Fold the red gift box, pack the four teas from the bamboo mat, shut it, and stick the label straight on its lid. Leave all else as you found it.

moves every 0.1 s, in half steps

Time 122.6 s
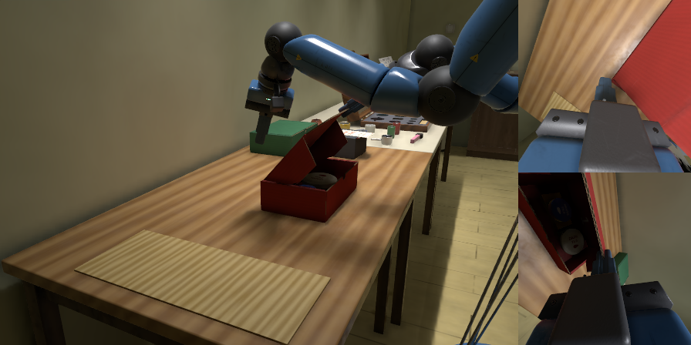C518 R553543497428556541451417527002e668534491 L503556485481594529596523488000e580523421

R502510499515500529500 L514532589465538493500
R504508499516500531500 L523536591465538493500
R504510499518500534500 L531544585471532492500
R502512499521498539500 L537554576477524494500
R502514499522498541500 L541562563485516496500
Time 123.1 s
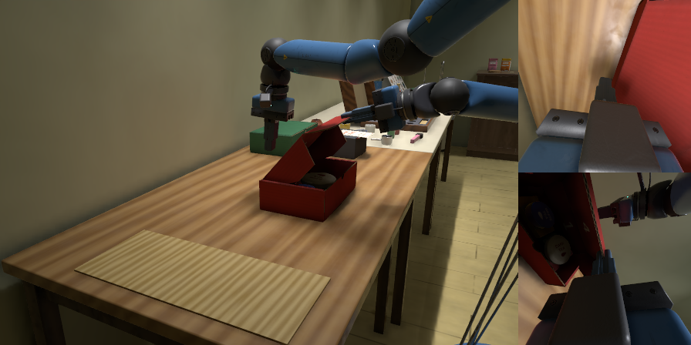C518 R554546496415523548480403511002e678534494 L511568509493600506589509455000e570504445

R502514499524500544500 L538564550492510498500
R500516500525500546500 L535560532496506499500
R496516501525500546500 L529548514498502499500
R496514501525500546500 L522536504
R495514503525500544500 L513522497
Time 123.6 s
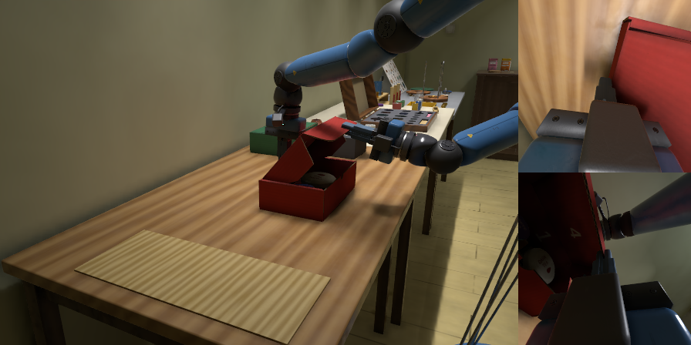C518 R553551497415475547522403488002e674534493 L519581515494600503587507452000e570495455

R493514502524500544500 L509508496
R494512500518500534524 L507504496
R494512500
R493514502498500499500 L505502497
R493516504496500493500
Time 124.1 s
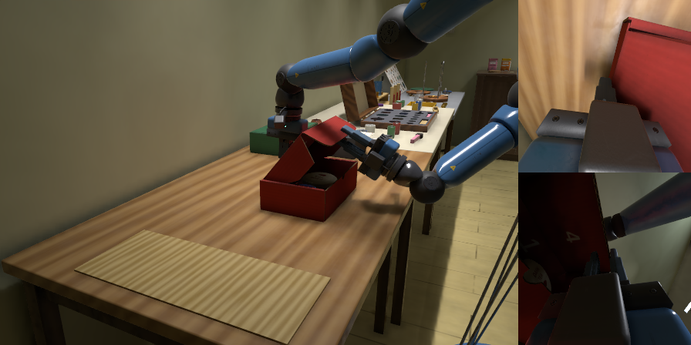C518 R552555497422456544539410479027e660534488 L520582514493600503587507452000e571497453

R495520505492500483500
R495524505482500466500
R497526503473502453500 L502504499
R501524502470500449500 L502504499500500500500
R504522501470500449500
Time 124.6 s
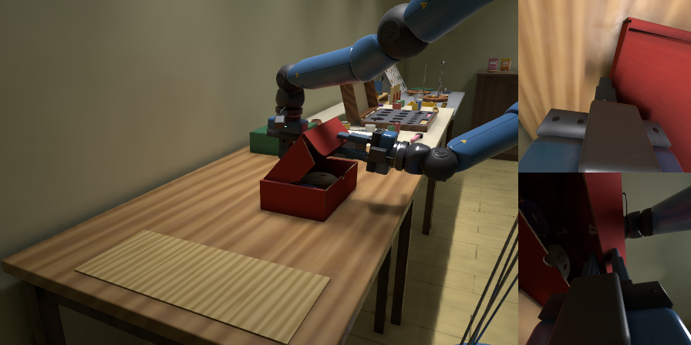C518 R551561498413495549505400498027e671534492 L520582514493600504587508452000e571497453

R502518499472500451500 L502506499
R501516496473498453500 L502506499500500500500
R503512497473498453500
R503508497475498454500 L503506497500498500500
R503506497482498466500
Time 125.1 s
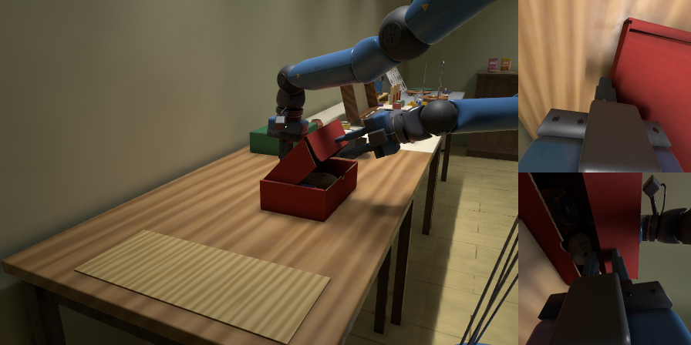C518 R552564497421541544464409520026e676534493 L520582515492600504587509452000e571498453

R503504497489498480500
R501504498493500488500
R498502499496500493500
hold
hold
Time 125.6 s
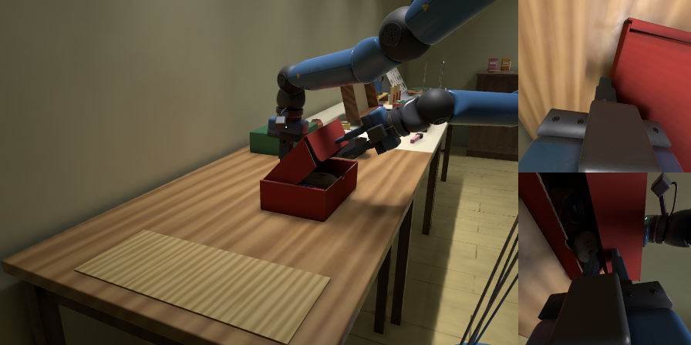C518 R553564497424549542457413524026e675534492 L520582515492600504587509452000e572498453

R505506497489500480500 L501510498501500502500
R512514493481500464500 L498516499502500507500
R515526490481498464500 L493522502505500512500
R518538488483498471500 L490528506510500515500
R515544490489500480500 L488532505510500517500
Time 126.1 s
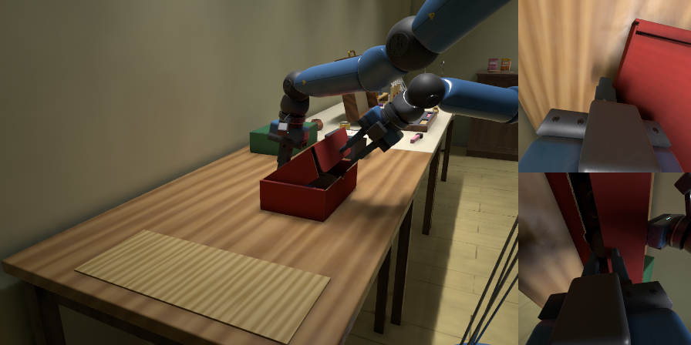C518 R557570494439572534437431535026e670534491 L518586516481598510586521453000e574503451

R512544493 L489536503510500517500
R507532496 L486524505513500522500
R502518499500500500500 L488510505514500526500
R500506500 L491500504517500529500
R504500501 L491500504518500532500
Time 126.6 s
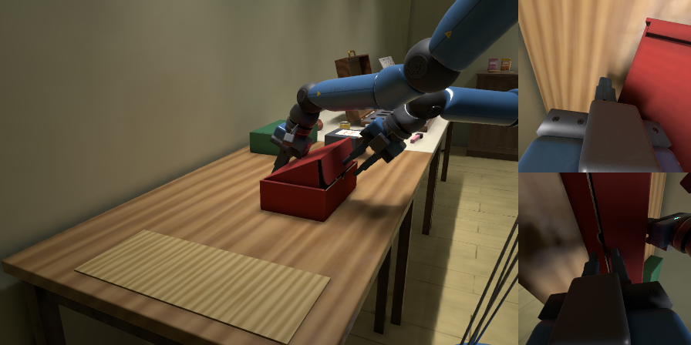C518 R559576493441573533436432536025e671534491 L514587518460589522578545457000e581512444

R528486512 L491502502518500534500
R558472524 L491502502519500536500
R580472534 L491494504519500536500
R584478541 L493492502516500531500
R581486547 L496492501514500526500
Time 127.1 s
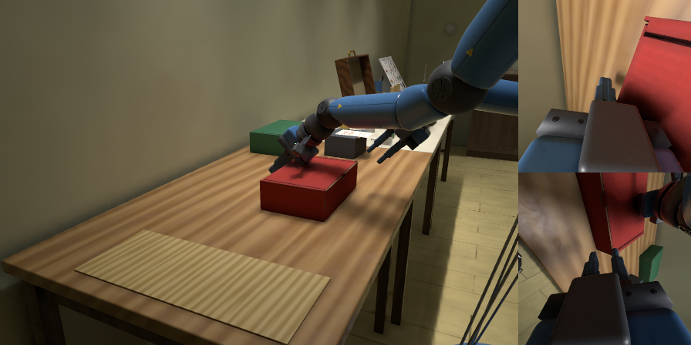C518 R577570502440573533436432536026e688532494 L512585519438571534562571466000e590521436

R570490548 L496494501513500522500
R550494538 L498500499508500517500
R531496525 L499502498505500512500
R515498512
R503500505500500500500
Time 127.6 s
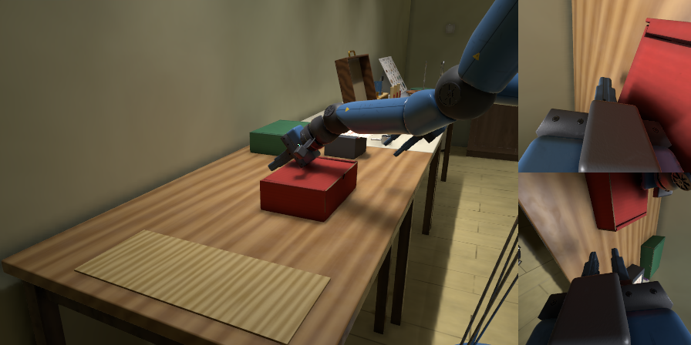C518 R588569509440573533436432536026e702528492 L511583519432563538555578469000e593523433

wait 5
R498502501
hold
hold
R499502502
hold
R498500508500500500504 L499502498
